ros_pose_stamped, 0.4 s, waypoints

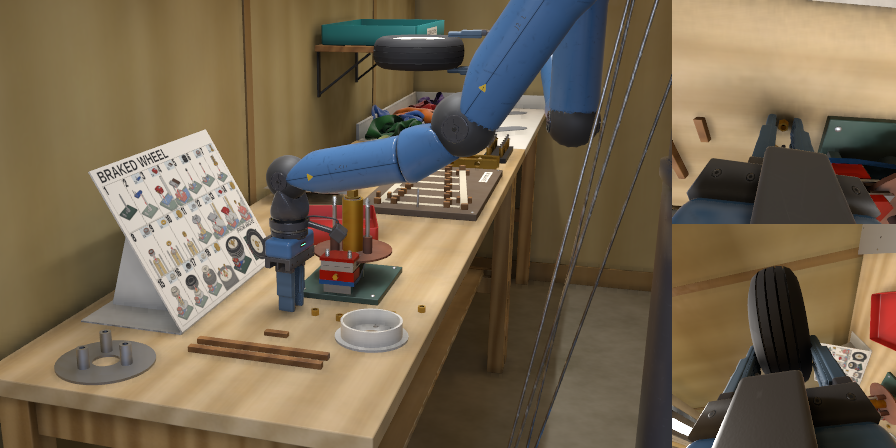R 334 -493 402, 100 5 0, 0 0 -100, 68. L 556 112 16, 0 0 -100, -21 -98 0, 23. Camera 179 1456 556, 21 -94 -28, -98 -21 -1
right_pose: {position: {x: 0.3344, y: -0.4927, z: 0.4016}, orientation: {x: -0.514, y: 0.487, z: -0.487, w: 0.512}}
right_gripper: {position: 0.0678}
left_pose: {position: {x: 0.5556, y: 0.1117, z: 0.0155}, orientation: {x: 0.994, y: -0.105, z: -0.001, w: 0.001}}
left_gripper: {position: 0.0230}

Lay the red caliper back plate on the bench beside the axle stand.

right_pose: {position: {x: 0.3336, y: -0.4919, z: 0.4044}, orientation: {x: -0.507, y: 0.480, z: -0.494, w: 0.518}}
right_gripper: {position: 0.0577}
left_pose: {position: {x: 0.5456, y: 0.1017, z: 0.0816}, orientation: {x: 0.952, y: -0.305, z: 0.002, w: 0.000}}
left_gripper: {position: 0.0236}
